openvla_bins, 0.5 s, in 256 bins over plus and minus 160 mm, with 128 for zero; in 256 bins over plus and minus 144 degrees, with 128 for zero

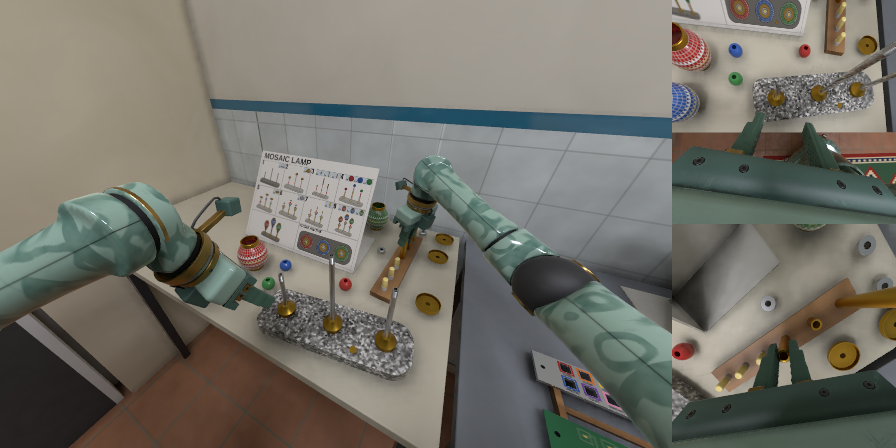R 197 47 639, -9 76 64, 81 -32 49, 15. L -138 115 383, 31 53 79, 78 33 -53, 54. Base. Head -8 32. Camera 461, 0 -85 -53

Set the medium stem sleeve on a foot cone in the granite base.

124 100 89 128 128 128 0 128 128 128 128 128 128 124 128 128 128 128 128
